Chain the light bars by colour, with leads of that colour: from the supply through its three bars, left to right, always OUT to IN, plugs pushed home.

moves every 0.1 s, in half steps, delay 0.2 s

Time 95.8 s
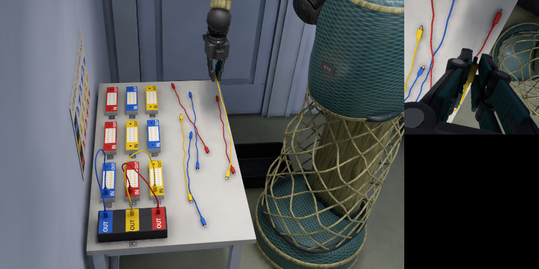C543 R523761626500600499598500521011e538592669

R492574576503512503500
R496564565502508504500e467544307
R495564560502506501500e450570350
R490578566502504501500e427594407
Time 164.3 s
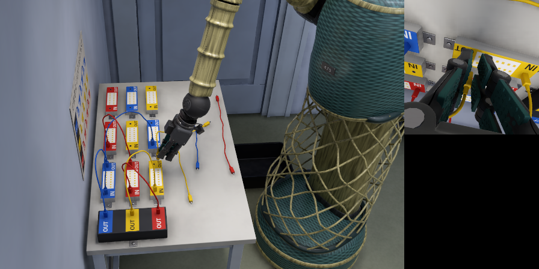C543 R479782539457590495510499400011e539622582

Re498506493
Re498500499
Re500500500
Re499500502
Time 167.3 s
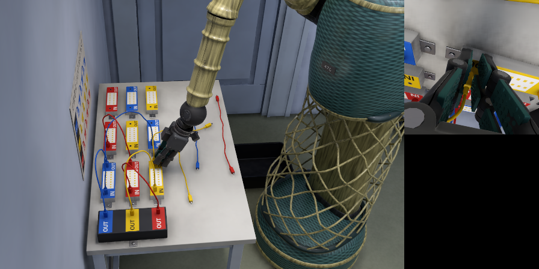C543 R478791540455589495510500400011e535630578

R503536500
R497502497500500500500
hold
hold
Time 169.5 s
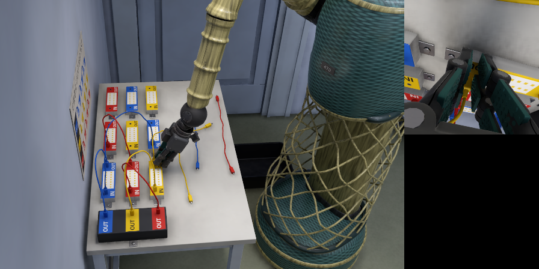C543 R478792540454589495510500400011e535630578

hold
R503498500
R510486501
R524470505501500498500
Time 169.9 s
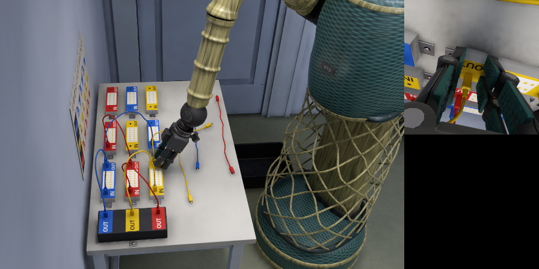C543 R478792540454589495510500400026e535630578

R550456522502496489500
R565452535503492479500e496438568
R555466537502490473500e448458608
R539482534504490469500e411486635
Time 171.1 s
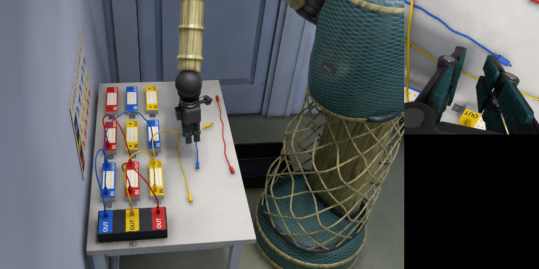C543 R506777561516599506532501405026e505630636

R545494552521482449500e455576546
R538500557522482450500
R527508561522484450500
R520514562524484452500
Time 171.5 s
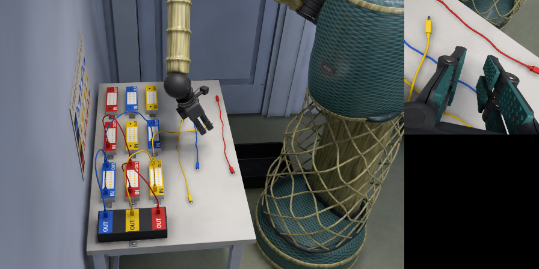C543 R515776572548585524544500410026e495644646

R510518565528482453500
R503524566528482456500e476578479
R499536568526484461500
R499544568521488470500
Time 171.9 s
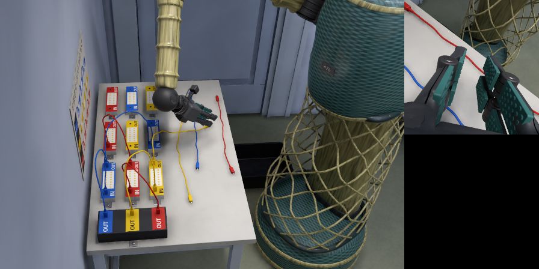C543 R518779586568558545555500416026e490660644

R502546547512494484500
R501540523505498494500
R500522506
R502506501
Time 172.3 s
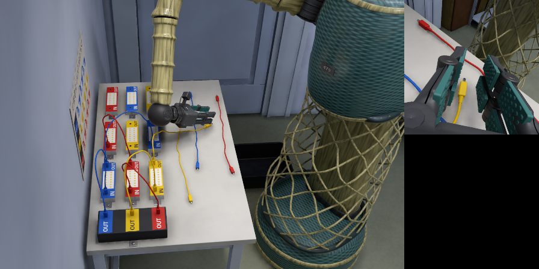C543 R517788596573543553559499419026e487671641

hold
hold
hold
R501504498499498502500
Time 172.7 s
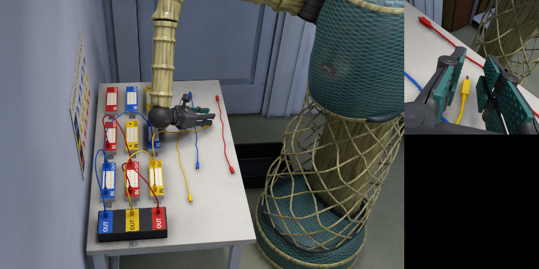C543 R517789597573543553559500419026e487671641

R503510497497496503500
R503512497e498508496
R501510498500498503500e498508499
R500510500500498503500
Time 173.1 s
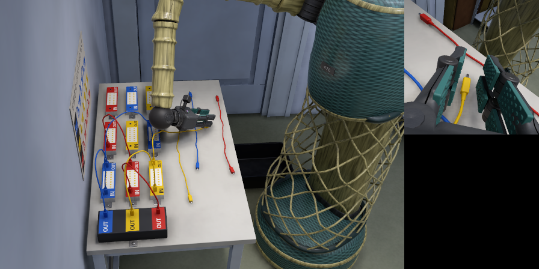C543 R518791596571545554561500420026e487672640

R501512498499498502500
R501512498
R501510498
R500508500
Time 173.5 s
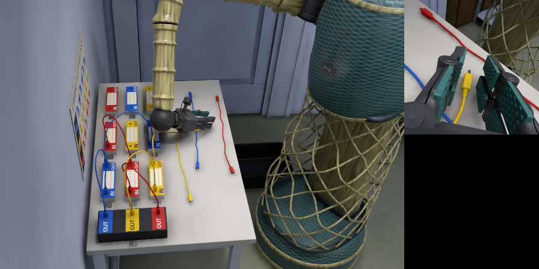C543 R518794596570546555562500421026e487673639

hold
hold
hold
R501500498500500500474
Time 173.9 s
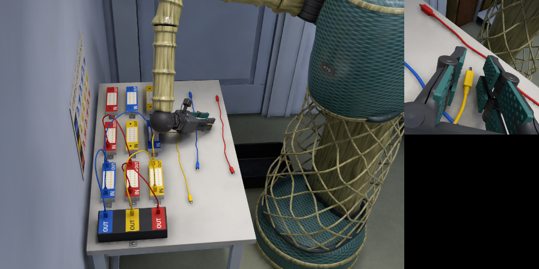C543 R517795596570546555562500421026e487674639

hold
hold
hold
hold
hold
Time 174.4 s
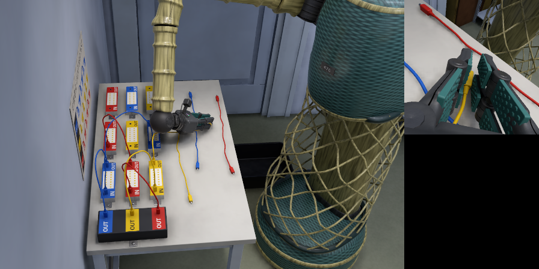C543 R517795596570546555562500421011e487674639

R500478500
R496456499497498503500
R486442495490494515500e511438530
R477440493480490525500
R471450493471486533500
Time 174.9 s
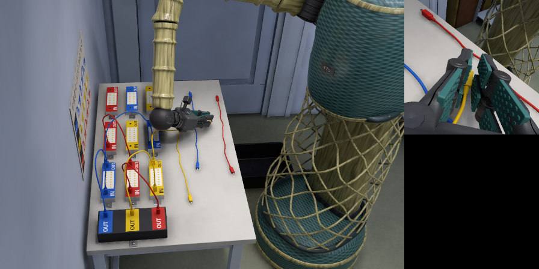C543 R517789596568548555563500422011e488666642

R471464493467484538500e523420555
R468474494463482539500e524428561
R466480494460482539500e526436565
R463486494460484537500e525448572
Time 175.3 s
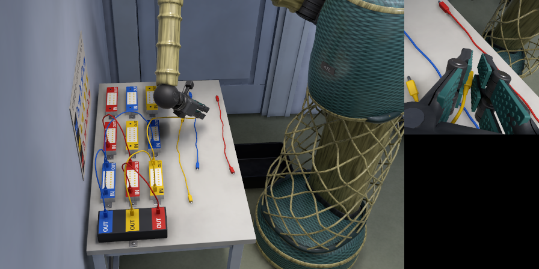C543 R510779595547575547570500429011e493649654

R460490494458484535500e523460576
R457496494458482535500e521470579
R454500495456482536500e520482584
R453506493455484533500e516496588
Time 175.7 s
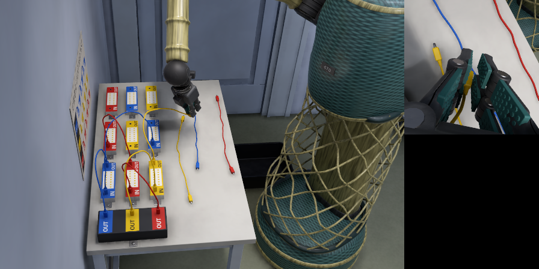C543 R502777593519595524579500439011e498640670

R453510493454484531500e513510588
R451512495452482530500e512526596
R449512495452482527500e510544601
R434512493457486521500e506552590
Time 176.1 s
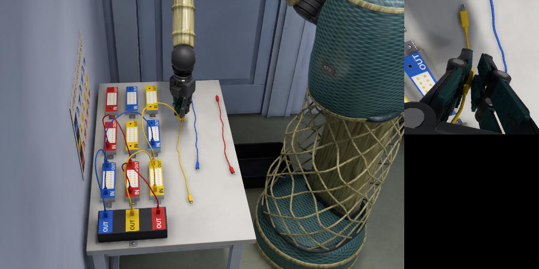C543 R491778591494599491587500450011e500642689

R419510490467490516500e500556564
R401508485481494510500e493532517
R391504482e487510478
R391500466e479512455
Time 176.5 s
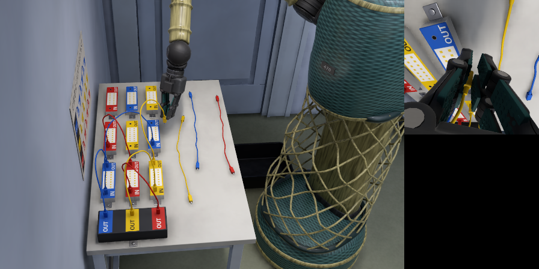C543 R476780589484591463591500459011e500651701

R403498450e473518442
R430502428e471516424
R460506412e473510410
R483518429e479506423
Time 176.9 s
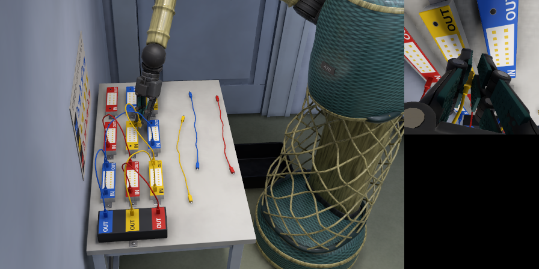C543 R454780580483591461591499459011e495654689

R495526463e487510451
R501520490e493508478
Re498502493
hold
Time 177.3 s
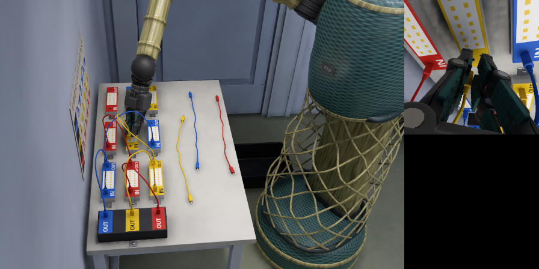C543 R451784567483591461591500459011e492656677

R501500498
hold
hold
hold
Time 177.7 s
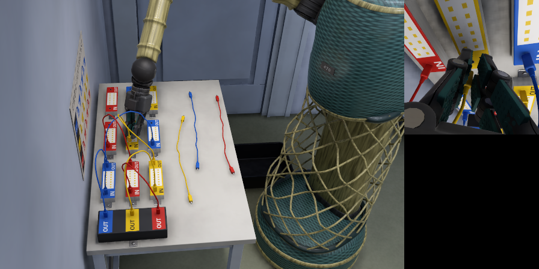C543 R451785567483591461591500459011e492656677

R501502498
R503506497503500500500
R503508497
R501508498
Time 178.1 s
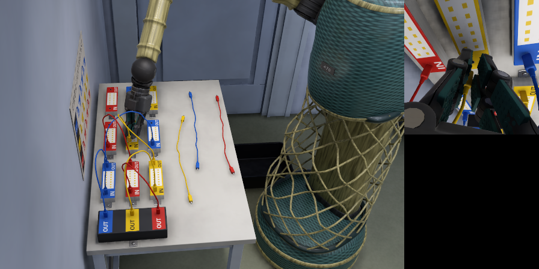C543 R451785567483591461591500459011e492656676

R500510500
R500510500
R501510498
R501508498
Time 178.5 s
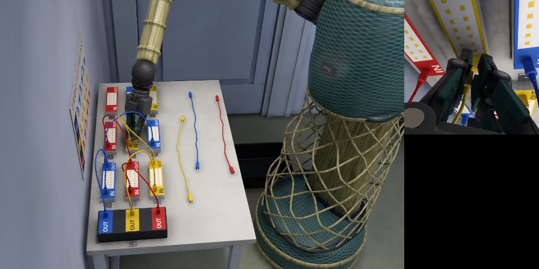C543 R451788568483591462591500459011e491657675

R501510498
R500514500e495512496
R502516501e495512496
R502520501504500498500e495512493
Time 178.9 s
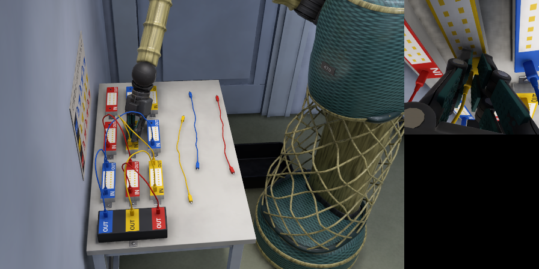C543 R451789567483591462591500459011e491658674

R502520501510500495500e495510482
R500522500515500492500e494508476
R500520500517500493500e494508473
R502524501517500493500
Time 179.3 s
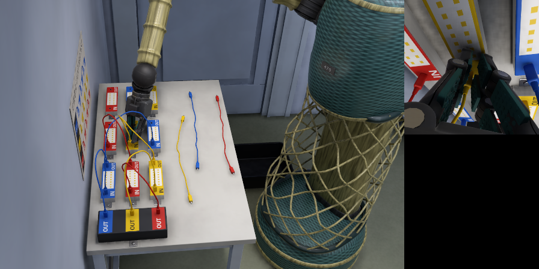C543 R451790567484592464591500459011e491659673

R502528501514500493500
R500534503
R500538503
R500540503
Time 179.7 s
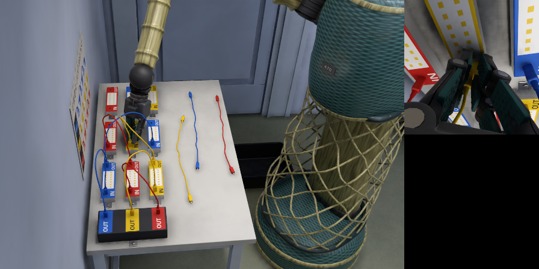C543 R451790567486595471591501459011e490659670

R500544503
R497504497500500500500
hold
hold
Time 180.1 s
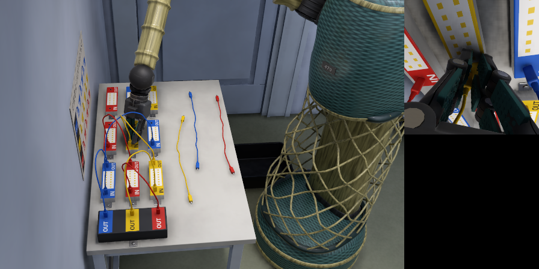C543 R451791567486594470591501459011e490659671

hold
hold
hold
R497506497
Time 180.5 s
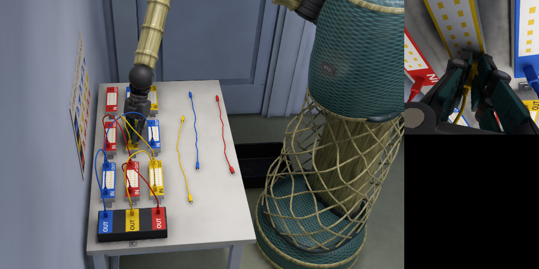C543 R451791567486594470592501460011e490658670

R497508497
R497510497
hold
hold
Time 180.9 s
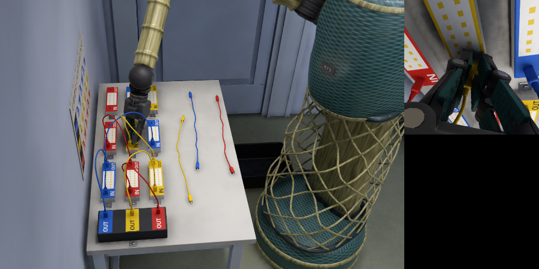C543 R451791567486594470592500460011e490659670

R498502499500500500500
hold
hold
hold
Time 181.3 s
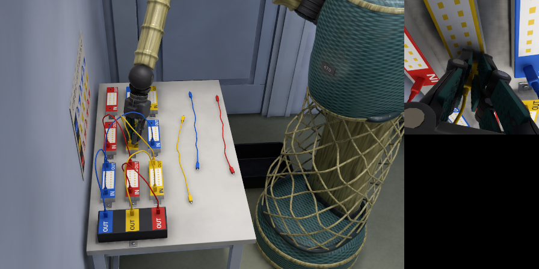C543 R451791567487594470592500460011e490659671

R501500498
hold
hold
hold
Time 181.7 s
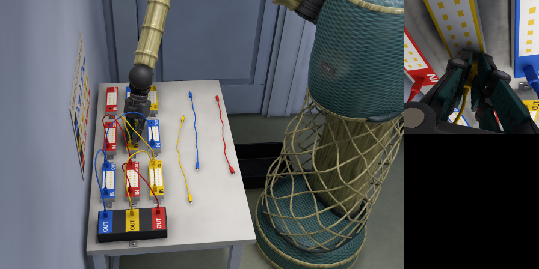C543 R451791567486594470592500460011e490658670

R500500500500500500515
hold
hold
hold
R502496501
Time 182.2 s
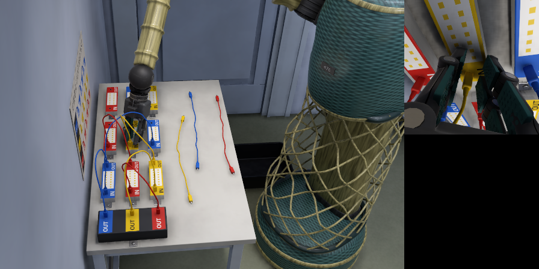C543 R451791567486594470592500460026e490658671

R503482508
R506466521
R509452556
R521450582e529474597
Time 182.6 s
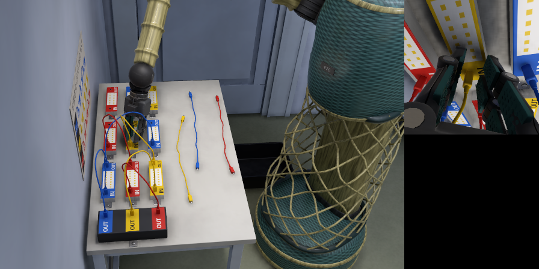C543 R451787569486594470592500460026e492656674

R554466581e533472590
R588488566501500498500e531468565
R610498541e527466539
R621498526e523466520
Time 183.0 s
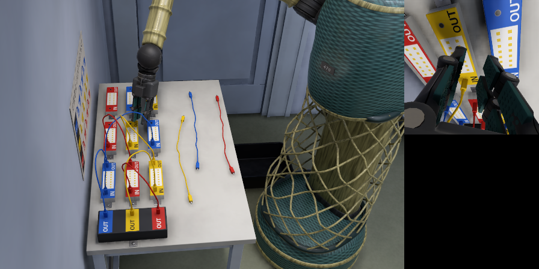C543 R462780586486594469592500460026e498649692

R618500532507498498500e520472517
R609502542514494493500e516474512
R588502551530488487500e511464478
R570498551546482481500e505456443
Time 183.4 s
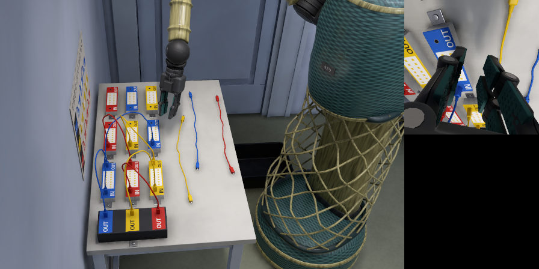C543 R486780594488596474592501461026e503642697

R557496550554480481500e498460424
R555498553556480482500e494468413
R553500557557478483500e493472398
R550502555557478486500e493478387
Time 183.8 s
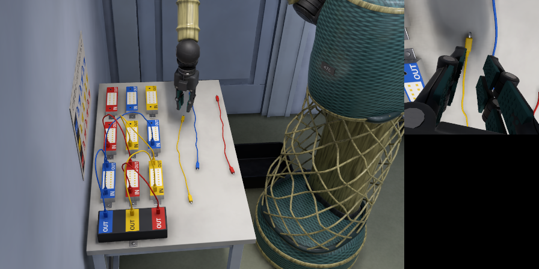C543 R500779607501600509597501475026e503634683

R550502552557480489500
R552502550556480491500
R554504550558480492500e497504354
R554506550558480495500e498518347
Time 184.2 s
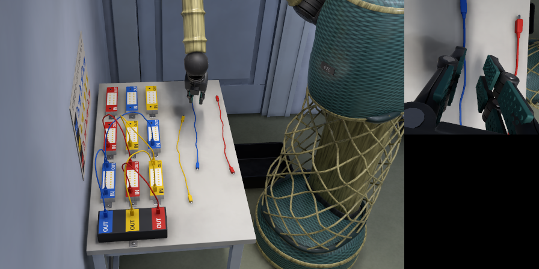C543 R510780619504588548600501490026e503629658

R553508549557480499500e502532343
R554512547555480501500e505548342
R559520551550482501500e506566351
R554526550541484502500e503576375
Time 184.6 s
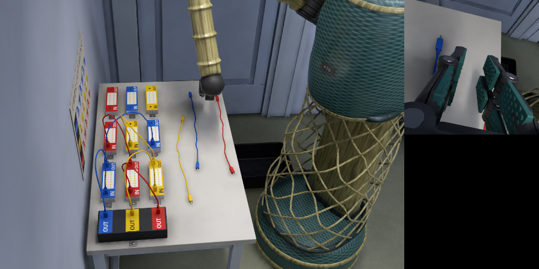C543 R522781630495561579600501506026e504635626

R538534536524490503500e496568419
R520536520
R509522508
hold
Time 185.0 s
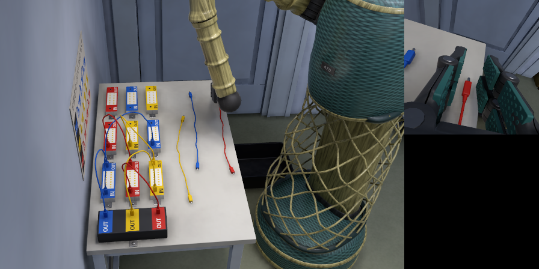C543 R530788638488544589599501513026e503649608

R501500498
hold
R500502500501500498500
R500504500501502498500
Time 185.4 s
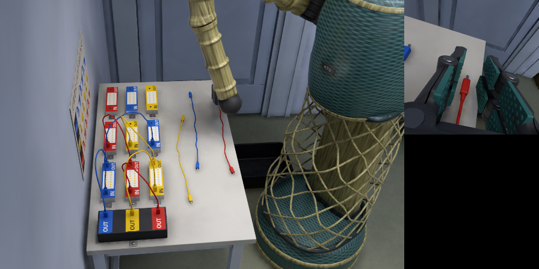C543 R530789638488545589599501513026e503650607

R501508498503502500500
R501510498503502500500
R501512498503502500500
R501512498
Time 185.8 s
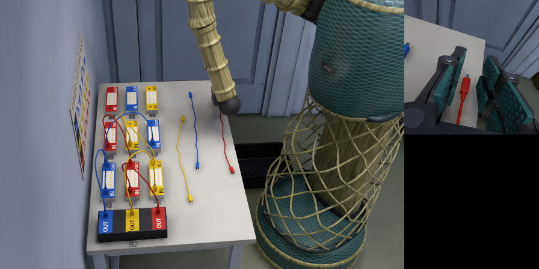C543 R530791638489543590599500512026e503652606

R501510498502502501500
R500510500
R500512500
R500512500
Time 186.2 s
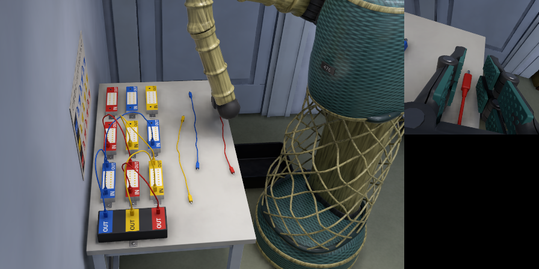C543 R530793638490542590599500511026e502655605

hold
hold
hold
R501500498498500499474
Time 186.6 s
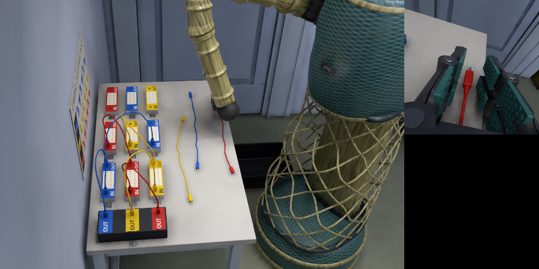C543 R530795638490542590599500511026e502657604

Re495502512
R500500500500500500500
hold
hold
hold
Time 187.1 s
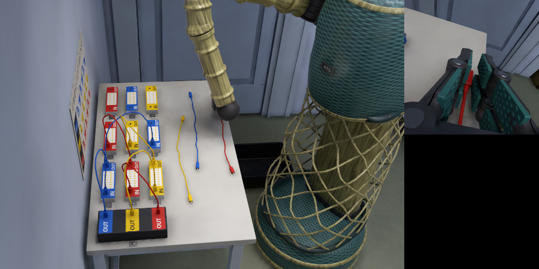C543 R530795638490542590599500511011e501657605

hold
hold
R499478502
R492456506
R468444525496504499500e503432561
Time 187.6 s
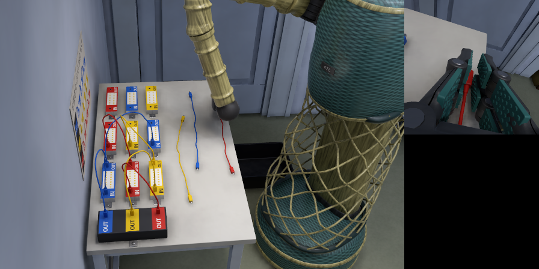C543 R530795638490542590599500511011e502655606

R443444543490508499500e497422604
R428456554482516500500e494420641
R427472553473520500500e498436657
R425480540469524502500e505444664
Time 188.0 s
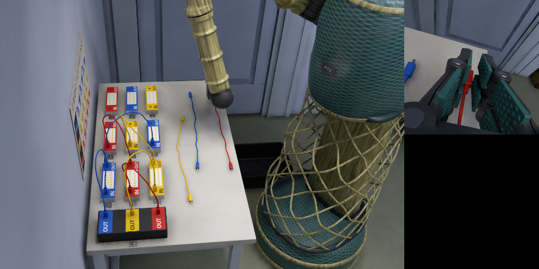C543 R521783644495548588600500506012e502639627

R419482525466526502500e511458661
R418486500463526505500e514474645
R418492479464528508500e513490625
R424496463462528510500e511504603
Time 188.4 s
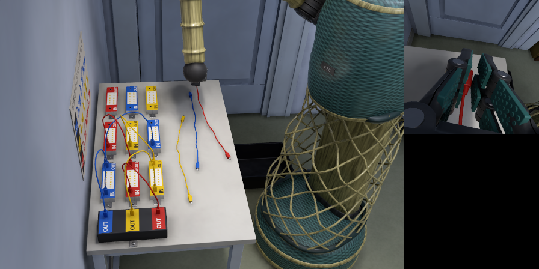C543 R504779651510568573599499487011e503629662

R427496450463528512500e509510593
R430498447463528515500e505518582
R430500447463530515500e505520573
R431502445463530518500e504522565
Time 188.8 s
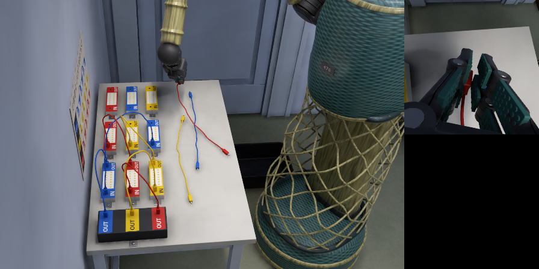C543 R485778641518588545593500464011e504632682

R431502442463530521500e505522555
R432502441466530524500e503520542
R434500439466530526500
R432502438468530528500
